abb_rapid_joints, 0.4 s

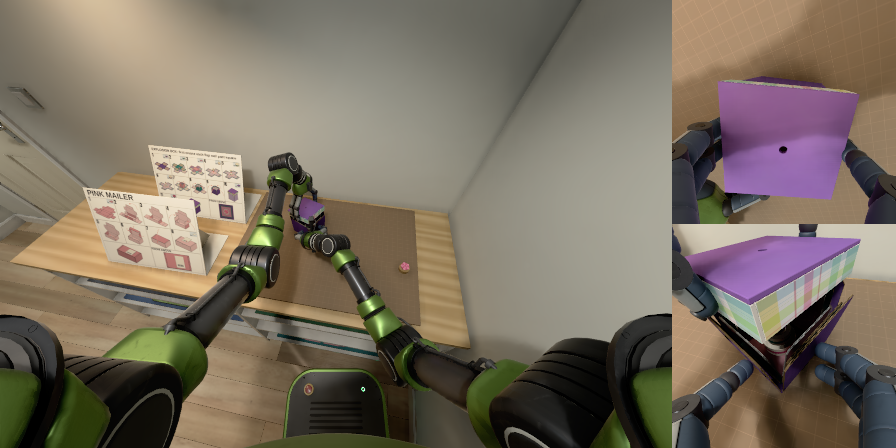R joints -28 14 83 37 -46 74, 659 102 59, 77 14 -63, 18 -98 0, 59, tips 0 -39 145, 12 38 147, -12 38 147. L joints -5 44 60 22 -78 153, 728 122 122, -18 -4 -98, 81 -57 -13, 102, tips 0 59 145, 12 -60 147, -12 -59 147. Torso joints 628. Base. Head 0 52. Camera 111 1 807, 62 0 -79, 0 -100 0
T_ROB_R: MoveAbsJ [-28.0,14.1,83.1,37.0,-45.6,74.4], vmax, fine, tool0;
T_ROB_R: g_MoveTo 59.5;
T_ROB_R: Set_thumb [0.0,-38.7,145.3];
T_ROB_R: Set_index [11.5,38.0,146.8];
T_ROB_R: Set_middle [-11.5,37.7,146.8];
T_ROB_L: MoveAbsJ [-4.6,44.1,59.9,21.9,-78.4,153.0], vmax, fine, tool0;
T_ROB_L: g_MoveTo 101.7;
T_ROB_L: Set_thumb [0.0,59.3,145.5];
T_ROB_L: Set_index [11.5,-59.5,146.7];
T_ROB_L: Set_middle [-11.5,-59.4,146.5];
Set_torso [627.8];
Set_base [0.0,0.0,0.0];
Set_head [-0.1,51.7];

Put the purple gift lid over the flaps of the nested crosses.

T_ROB_R: MoveAbsJ [-27.8,15.0,81.8,37.4,-45.4,73.9], vmax, fine, tool0;
T_ROB_R: g_MoveTo 60.0;
T_ROB_R: Set_thumb [0.0,-39.0,145.3];
T_ROB_R: Set_index [11.5,38.4,146.8];
T_ROB_R: Set_middle [-11.5,38.5,146.7];
T_ROB_L: MoveAbsJ [-4.9,41.8,64.1,21.6,-80.2,154.0], vmax, fine, tool0;
T_ROB_L: g_MoveTo 86.7;
T_ROB_L: Set_thumb [0.0,50.3,146.6];
T_ROB_L: Set_index [11.5,-51.1,147.8];
T_ROB_L: Set_middle [-11.5,-50.7,147.5];
